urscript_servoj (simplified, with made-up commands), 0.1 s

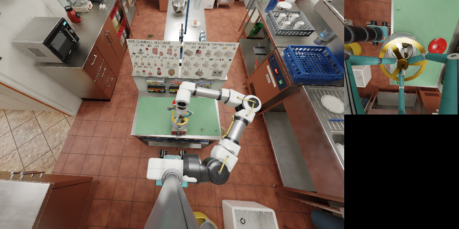R joints 99 35 -90 116 -81 92 -74, 374 -44 1189, 0 -1 -100, 91 -42 0, 34, tips 0 -23 168, 21 12 168, -21 11 167. Torso joints 525. Base. Camera 35 -4 2026, 40 3 -92, 6 -100 0
servoj([1.7283, 0.6061, -1.5655, 2.0253, -1.4196, 1.6069, -1.2904])
rq_move(205)
set_thumb([0.000, -0.023, 0.168])
set_index([0.021, 0.012, 0.168])
set_middle([-0.021, 0.011, 0.167])
set_torso([0.525])
set_base([0.000, 0.000, 0.0000])

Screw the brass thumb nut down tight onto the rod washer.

servoj([1.6958, 0.6115, -1.5284, 2.0285, -1.4365, 1.6313, -1.9874])
set_index([0.021, 0.012, 0.167])
set_base([0.000, 0.000, 0.0002])
